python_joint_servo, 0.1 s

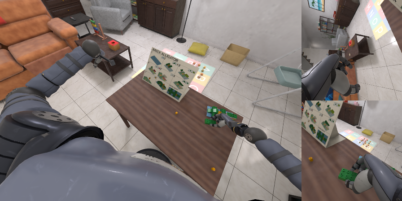R joints 20 63 -50 101 61 -26 34, 484 -260 97, -4 44 -90, 100 9 0, 14, tips 16 26 124, 15 66 125, 6 45 63, -10 42 56, -22 42 51. L joints 21 67 -16 104 25 -81 17, 513 560 301, -11 57 -82, -98 -19 0, 34, tips 15 -13 124, 15 -80 125, 6 -44 74, -10 -40 66, -21 -39 59. Torso joints 773. Base. Camera 115 26 730, 50 20 -84, 37 -93 0
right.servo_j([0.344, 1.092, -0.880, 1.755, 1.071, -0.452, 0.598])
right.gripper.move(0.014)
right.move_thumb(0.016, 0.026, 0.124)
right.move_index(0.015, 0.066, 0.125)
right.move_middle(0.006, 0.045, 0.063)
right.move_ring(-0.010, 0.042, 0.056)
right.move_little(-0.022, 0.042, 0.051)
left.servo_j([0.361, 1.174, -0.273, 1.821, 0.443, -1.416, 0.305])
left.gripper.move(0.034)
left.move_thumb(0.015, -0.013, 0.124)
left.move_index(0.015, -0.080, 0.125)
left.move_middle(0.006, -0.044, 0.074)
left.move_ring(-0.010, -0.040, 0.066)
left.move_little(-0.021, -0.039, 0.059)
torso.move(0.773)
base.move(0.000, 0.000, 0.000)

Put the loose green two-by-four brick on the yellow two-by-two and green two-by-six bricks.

right.servo_j([0.466, 1.034, -0.906, 1.591, 1.238, -0.491, 0.420])
right.gripper.move(0.000)
right.move_thumb(0.019, 0.057, 0.113)
right.move_index(0.020, 0.037, 0.113)
right.move_ring(-0.010, 0.044, 0.055)
left.move_middle(0.007, -0.044, 0.074)
left.move_little(-0.022, -0.039, 0.060)
